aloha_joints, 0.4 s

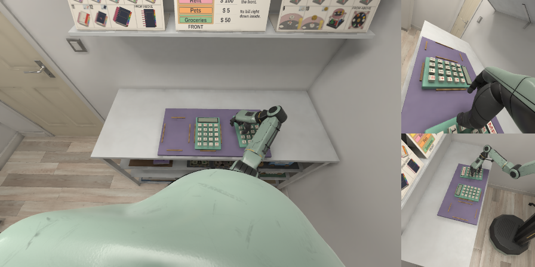R joints 17 30 69 42 -95 -80, 664 -29 970, 2 9 -100, 36 93 9, 38, tips 20 16 149, 19 95 150, 8 52 89, -13 48 79. Torso joints 788. Base. Camera 95 21 1754, 50 16 -85, 31 -95 0
[0.300, 0.523, 1.208, 0.741, -1.651, -1.400, 0.33, 0.020, 0.016, 0.149, 0.019, 0.095, 0.150, 0.008, 0.052, 0.089, -0.013, 0.048, 0.079, 0.788, 0.000, 0.000, 0.000]

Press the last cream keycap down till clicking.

[0.370, 0.625, 1.105, 0.697, -1.493, -1.233, 0.33, 0.020, 0.016, 0.149, 0.020, 0.095, 0.150, 0.008, 0.052, 0.089, -0.013, 0.049, 0.079, 0.788, 0.000, 0.000, 0.000]
